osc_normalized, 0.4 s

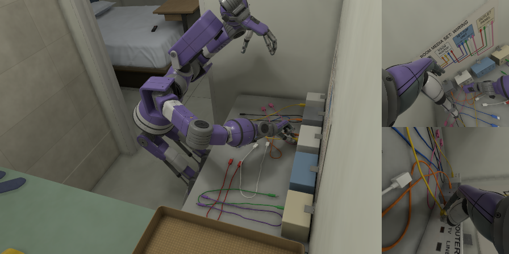R 646 -68 56, 74 6 -67, 1 99 10, 1, tips 14 36 124, 17 59 125, 7 45 63, -11 43 56. L 480 -55 482, 0 0 -100, -100 0 0, 96, tips 15 12 123, 21 -106 124, 4 -106 125, -13 -107 122. Base. Camera 724 -1151 1015, -38 69 -62, 91 38 -15

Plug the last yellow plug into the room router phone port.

[0.036, -0.008, 0.004, 0.000, 0.000, 0.000, 1.00, 0.000, 0.000, 0.000, 0.000, 0.000, 0.000, 0.000, 0.000, 0.000, 0.000, 0.000, 0.000, 0.000, 0.000, 0.000, 0.000, 0.000, 0.000, -1.00, 0.000, 0.000, 0.000, 0.000, 0.000, 0.000, 0.000, 0.000, 0.000, 0.000, 0.000, 0.000, 0.000, 0.000, 0.000]
